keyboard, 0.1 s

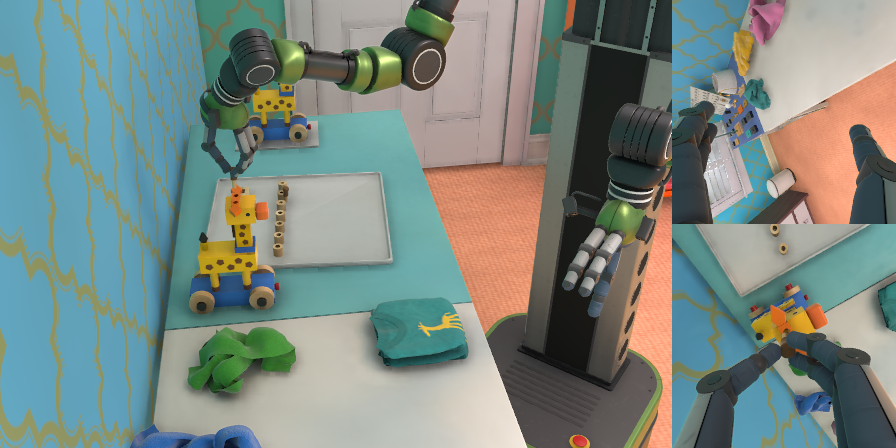R -223 725 1273, 0 100 1, 94 1 -35, 5, tips 0 -11 145, 12 11 146, -12 11 146. L 328 713 854, -45 66 -59, 40 75 53, 126, tips 0 75 145, 12 -74 147, -12 -74 147. Base. Camera 1029, -2 56 83, 100 4 0

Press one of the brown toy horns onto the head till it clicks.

R> f2 x5
